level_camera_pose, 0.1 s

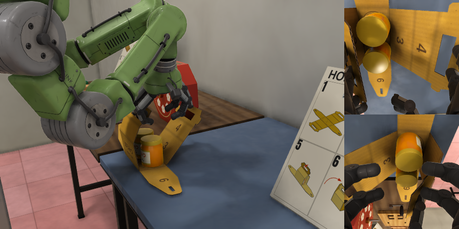R -56 303 960, -15 93 33, -90 0 -43, 47, tips 18 -32 131, 18 31 131, -18 32 131, -18 -32 131. L -49 298 1042, 1 100 0, 93 -1 37, 126, tips 18 74 147, 18 -73 147, -18 -73 147, -18 74 146. Base. Camera 439, -2 29 96, 100 8 0
R486576490485593533410500457047t500500500i500500500m500500500r500500500 L488575511501600500593499537126t500500500i500500500m500500500r500500500 B500500500

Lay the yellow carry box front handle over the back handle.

Ri500501500m500499500 L488572510500600500593500537126t500501499i500497499m500498499
